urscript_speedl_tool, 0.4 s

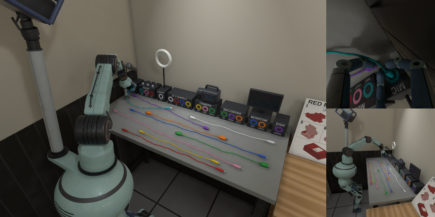R -287 754 1413, 13 94 32, 14 -34 93, 23, tips 0 -21 133, 17 10 133, -16 9 133. Base. Camera 786, -2 54 84, 100 4 0

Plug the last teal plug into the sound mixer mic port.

speedl(in_tool([0.008, -0.014, -0.088, 0.01, -0.01, 0.00]), a=5)
rq_move(218)
set_thumb([0.000, 0.000, 0.000])
set_index([-0.002, -0.003, 0.000])
set_middle([0.000, 0.000, 0.000])
set_base([0.000, 0.000, 0.000])
